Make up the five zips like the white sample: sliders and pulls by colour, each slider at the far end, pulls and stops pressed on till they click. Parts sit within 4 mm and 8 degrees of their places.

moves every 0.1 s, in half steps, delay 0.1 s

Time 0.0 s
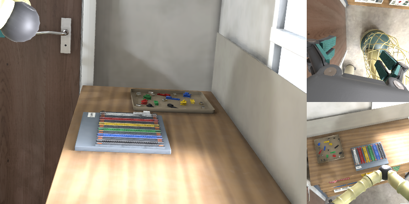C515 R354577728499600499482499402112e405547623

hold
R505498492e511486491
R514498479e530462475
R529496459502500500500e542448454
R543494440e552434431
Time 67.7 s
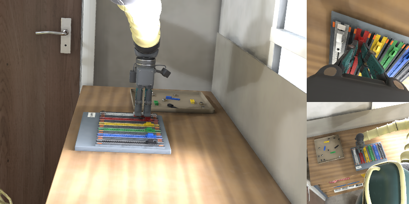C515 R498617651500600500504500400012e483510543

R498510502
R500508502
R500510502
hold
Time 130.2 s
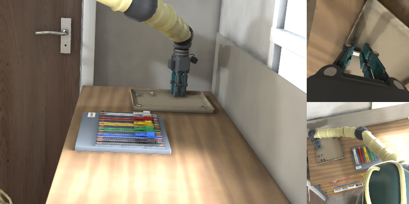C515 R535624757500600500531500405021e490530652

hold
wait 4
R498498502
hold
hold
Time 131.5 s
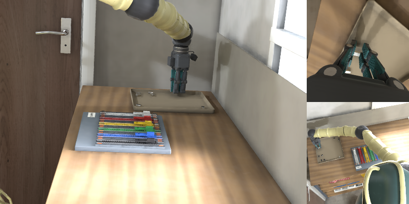C515 R534616755500600500531500405019e493527646

R488454409500506500500
R482470381500508502500
R479484367500508502500e518492356
R476494364498508502500
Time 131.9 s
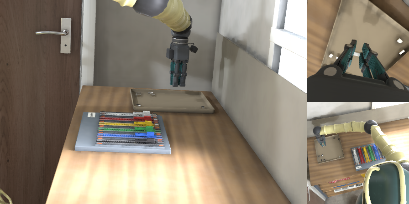C515 R531609736501600501527500404019e499523619

R476502364498510502500
R478500365498510502500
R478500365498508504500e487486371
R478500363500508504500e479488371
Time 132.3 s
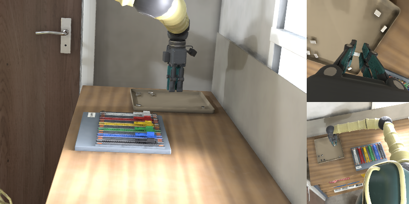C515 R526609707501600500520500402019e498519590

R478502363500510502500e473482372
R478500363498510500500e470474378
R476502364498510502500e464472381
R478502365500510502500e456470379
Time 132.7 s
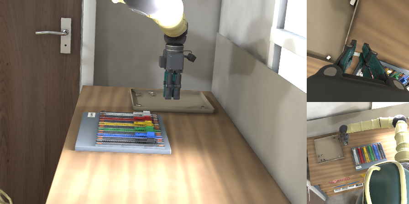C515 R522609677501600500514500401019e492514563

R478500363500510502500e452466388
R478502363498508502500e446464390
R479504367498508500500
R479506373500506500500
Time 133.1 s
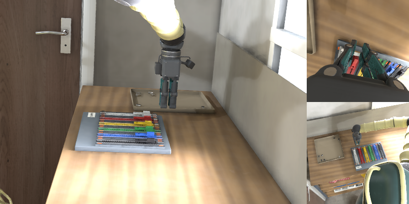C515 R517609648500600500507500400019e480507539

R480512389500504500500
R484516411
R491522443
R495524470
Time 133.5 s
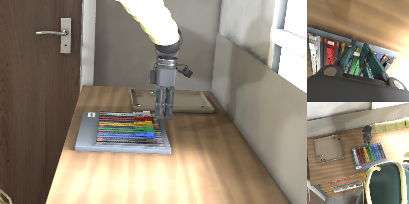C515 R514613625501600501504501400019e472501526

R497516490
hold
hold
hold
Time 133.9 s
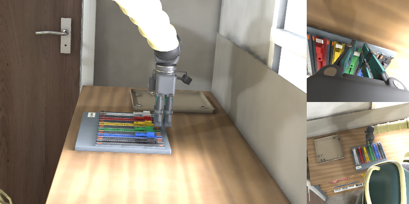C515 R513615624500600500504500400019e471501526

hold
hold
hold
R500498502
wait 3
R498510502
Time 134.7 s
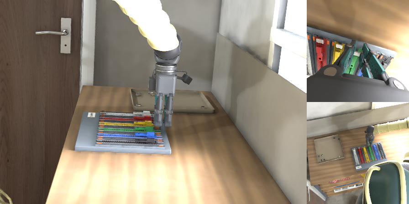C515 R514615624500600500504500400019e471501526

R498520502
R498520502
R500514500
R500512500
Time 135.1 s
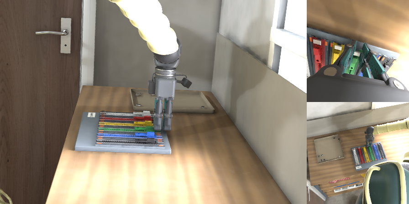C515 R514619624500600500504500400019e472502528

R498512502
R498508502
hold
R500504500
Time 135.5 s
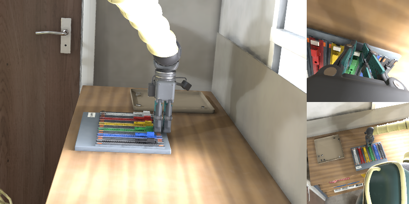C515 R513620624500600500504500400019e473503528

R500502500
R502502502
hold
R504502502
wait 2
R504502502500500500515
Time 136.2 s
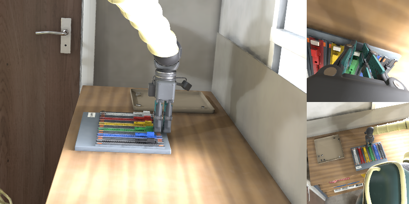C515 R513620624500600500504500400019e473503528

R504502502500500500511
hold
hold
R500490500
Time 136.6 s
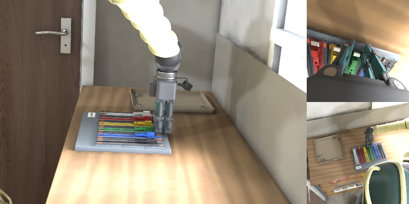C515 R514620624499600500504500400030e473503528

R500470504
R508458519500508498500e498498496
R516456545500520500500
R524466566500544500500
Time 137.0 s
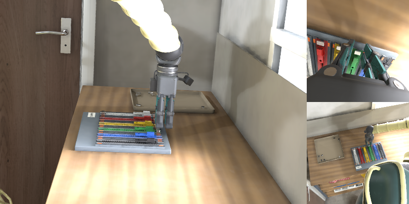C515 R516613628500600500497500400030e474503529

R533476579500572500500
R533488583500592500500
R533492583500600500500e538534563
R531494584500602500500e536536567
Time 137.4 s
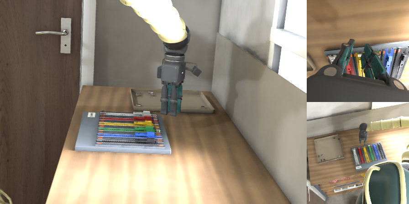C515 R522609644500600500447500415030e482508542

R531498582500600500500e534532567
R533498583502600500500e532530570
R533498581502600500500e528532570
R531498582500600498500e526530572
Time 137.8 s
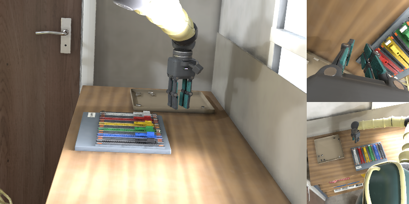C515 R529609661499600500403499475030e489515557

R531498582500602498500e524530574
R533500583500602498500e523530576
R533500583500600500500e521528581
R531498584502600500500e517526579
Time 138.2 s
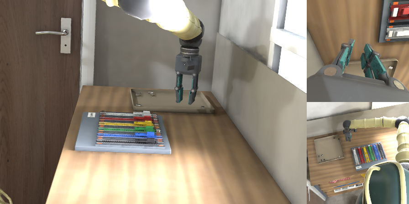C515 R538609681499600500417499556030e494521574

R531500582500600498500e513526579
R533504581500600498500e511528583
R533506585500598498500e507530588
R533514585500580498500e506524592
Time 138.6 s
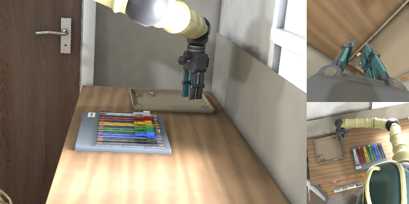C515 R544610697499600500469500595030e496528593

R531526582500548498500e502522592
R526530564500520498500
R513532537502506498500
R505524514
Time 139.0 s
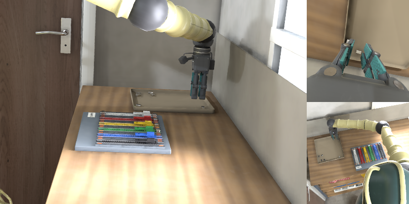C515 R550615712499600499500501600030e496532609

R500512500
R500502500
hold
hold
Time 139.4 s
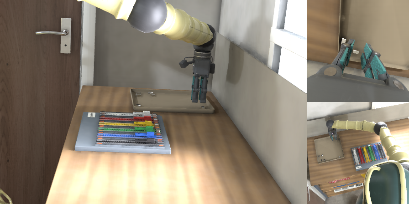C515 R551617713500600500500500600030e496532610

R498510498500498500500
R498520496500496500500
R498524498
R500520500
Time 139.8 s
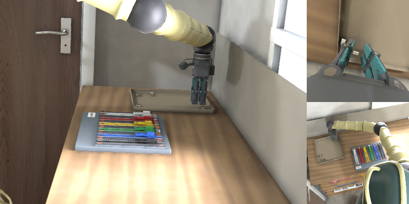C515 R550620713500600500499500600030e496533610

R498514502
R498508500
R500504500
hold
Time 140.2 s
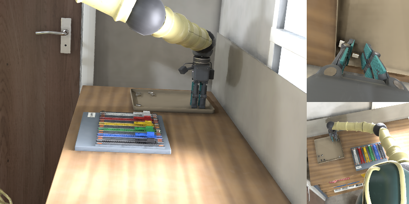C515 R550623713500600500498500600030e495534611

hold
R498500500500500500470
hold
hold
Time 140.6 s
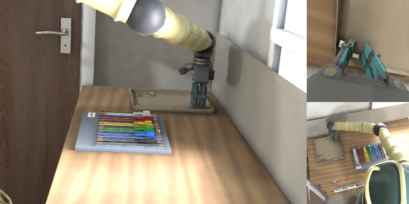C515 R550624713500600500498500600019e495534611

hold
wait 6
R498478498
R497456492500496498500
R489440471500484498500
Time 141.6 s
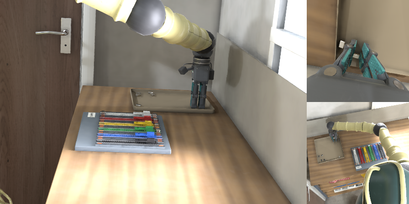C515 R550619712501600500497500600019e496532608

R479442444498468500500e504474427
R473456420498438502500e500474410
R470474408498412502500e495470400
R468488402498400502500e491468400
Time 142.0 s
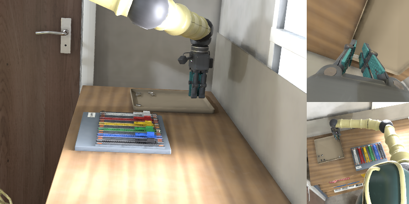C515 R546610699501600500464500593019e496526590

R465494401498396502500e486470401
R465498401498396502500e482472405
R465500401498396502500e478470406
R465502401498396502500e474468408
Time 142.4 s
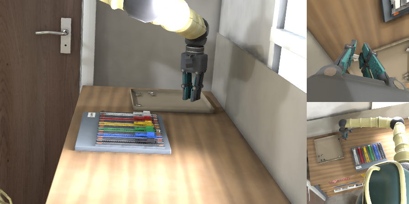C515 R539609678501600500410501543019e493519569

R465502401498398502500e470470410
R468500402498400502500
R468500404498400502500
R468500406500402500500
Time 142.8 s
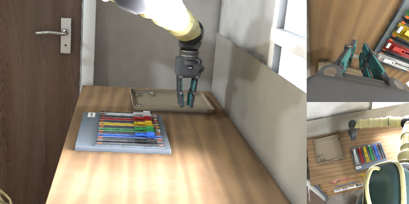C515 R532609657500600500405500469019e486512550

R468500406500402500500e459470423
R468500406498402500500e458472427
R468500406498402500500e456468430
R468502404498406502500
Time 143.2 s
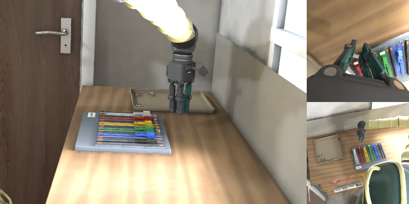C515 R525609637501600500450501413019e477505534

R465506401498414502500
R468510408500438500500
R471516422500470500500
R479520444498490500500
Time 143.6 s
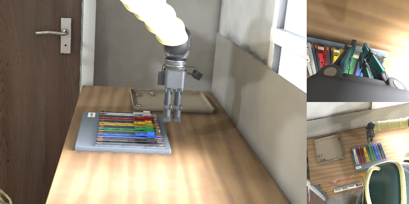C515 R519611616500600500502500400019e467497521

R489522469
R495516486
hold
hold
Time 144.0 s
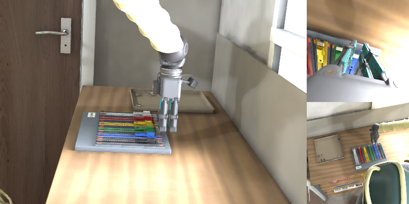C515 R516615610500600500504500400019e466497520

hold
hold
R500510502
R500520502
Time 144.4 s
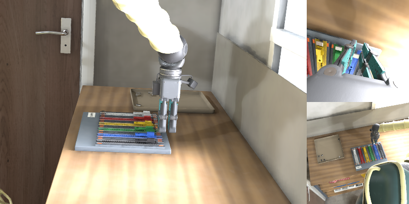C515 R516615610500600500504500400019e466497520

R500520500
R500514500
R498514502
R498512502
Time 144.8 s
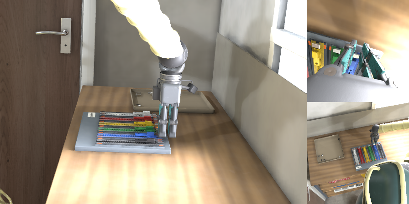C515 R516619610500600500504500400019e467498521

R500510500
R500508500
R500506500
R500504500
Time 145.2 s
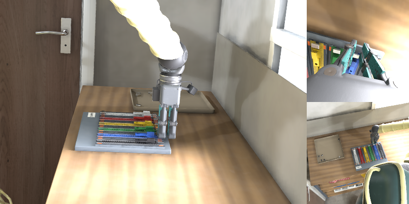C515 R516619610500600500504500400019e467498521

R502504500
R504504500
hold
hold
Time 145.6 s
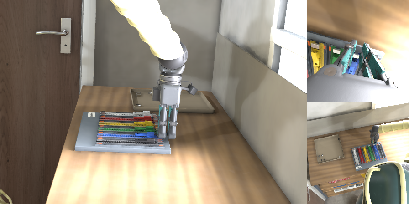C515 R516619610499600500504500400019e467498521

R504504500500500498515
R504504500500500498511
hold
hold
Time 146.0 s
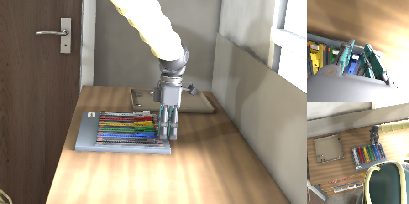C515 R517620610500600500504500400030e467498521

R500490502
R501472506
R504460518500502500500
R511458537500506500500
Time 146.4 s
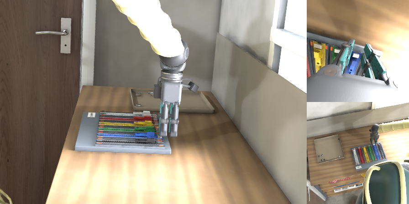C515 R517615611500600500503500400030e467497521

R521466560500518500500
R529474586500536500500e538532547
R537482605500556500500
R538492619500570500500
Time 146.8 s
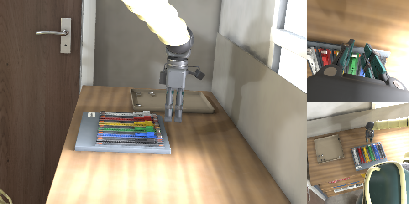C515 R525609632500600500471500404030e475503530

R545494629500576500500
R543498631500578500500
R543498631500578498500e553542606
R543498631500578498500e545546609
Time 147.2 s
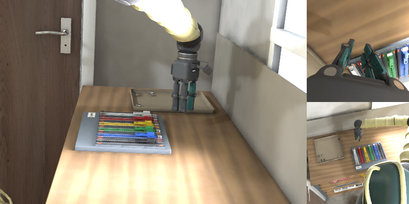C515 R534609659499600499423499436030e487512553

R543498631502578498500e542542615
R545500631502578498500e536536617
R543502629500576498500e530534620
R543506627500572498500e525532626
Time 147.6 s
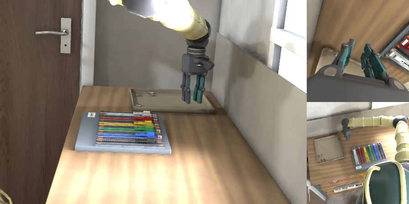C515 R543609684499600500402499482030e496520579

R538516615500556498500e516530619
R532526596500530498500e509526604
R522532566502512498500
R513532535
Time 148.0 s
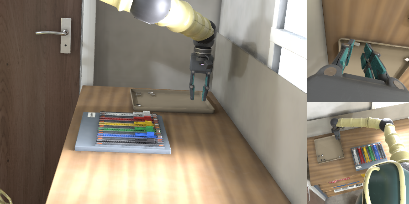C515 R550614705499600500400499509030e498526602

R505524512
R502512502
R500502500500498498500
hold
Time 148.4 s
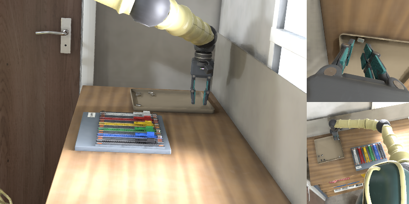C515 R551617707500600500400500509030e498527604

hold
R496510500
R494520501500498500500
R494524501
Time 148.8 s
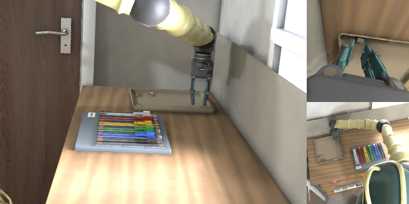C515 R550620707500600500400500508030e497528605

R498522500500498500500
R500516500
R500508500
R498502502
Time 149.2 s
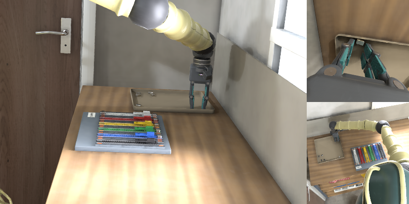C515 R550623707500600500400500508030e497530605

hold
R500500500500500498470
R500500500
R498498500500500500500
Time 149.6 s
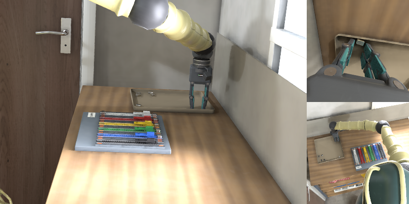C515 R550624707500600500400500507019e497530605

R498498500
hold
hold
R500478500
R497454494e504486482
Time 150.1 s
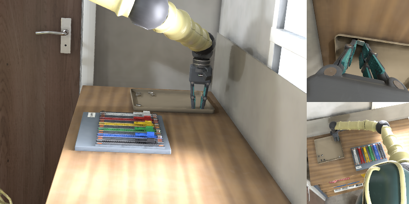C515 R550622707500600500400500507019e497529605

R491440471500506500500
R479444440500516500500
R472456404500534502500
R466472378500550502500
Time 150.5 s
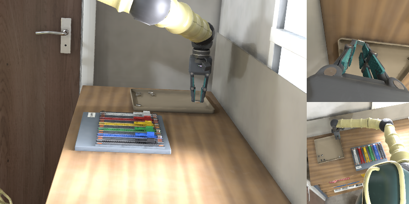C515 R547611698501600500401501516019e497523589

R461488367500558502500e468482364
R458496365500560502500e461484369
R458500363500560502500e457476373
R460500363500560502500e453468378
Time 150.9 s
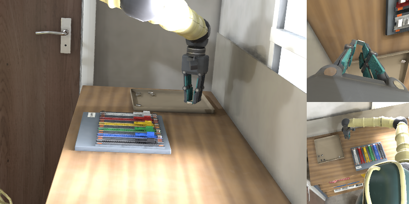C515 R539609670501600500417501555019e490518561

R458502363500560504500e448464382
R458500363500560502500e444456388
R458500363500560502500e441452395
R458500365500560502500e437448401
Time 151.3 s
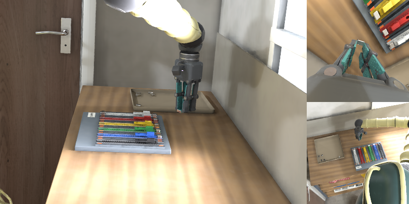C515 R531609640501600500449500586019e478509536

R461502371500558502500e438444411
R464502379500554502500e441444423
R467506392500540502500e446452436
R474508408500526500500
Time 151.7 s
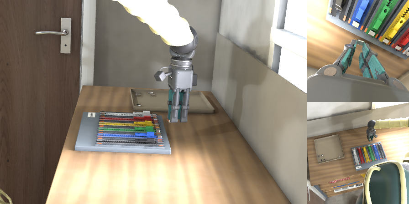C515 R522609613500600500488500599019e465498519

R478512428498512500500
R483514443
R489518463
R492520479
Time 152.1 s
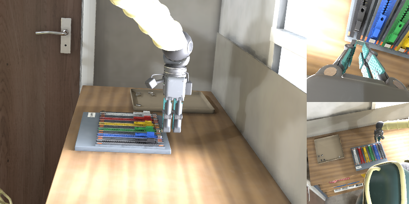C515 R518612598500600500496500600019e459492513

R495514492500500500500
hold
hold
hold
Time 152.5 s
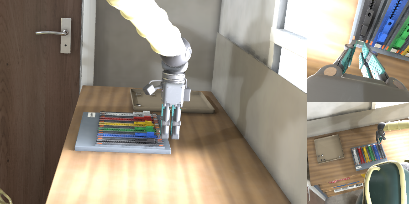C515 R518615596500600500496500600019e459493513

hold
hold
hold
R500498502
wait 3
R498510500
R498520500
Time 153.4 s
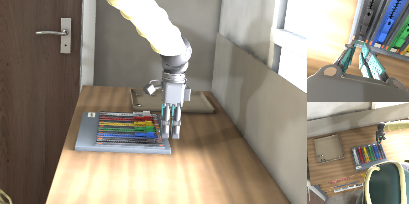C515 R518615596500600500496500600019e459493513

R500520500
R500514500
R498512500
R498512500
